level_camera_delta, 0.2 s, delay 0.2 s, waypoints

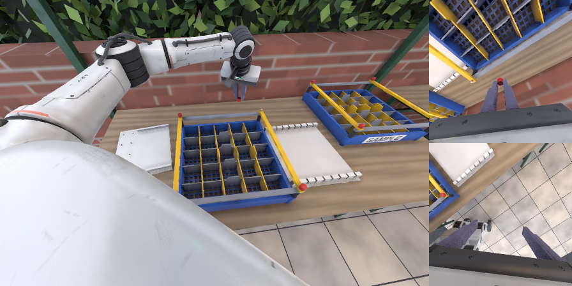R 463 251 -44, -1 100 0, 79 1 -61, 128. L 112 356 571, 15 89 42, -94 0 35, 16. Base. Head 33 50. Camera 547, 0 77 64, 100 0 0

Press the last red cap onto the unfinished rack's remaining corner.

R500501500500500500500 L564501495501514499484 B500500500
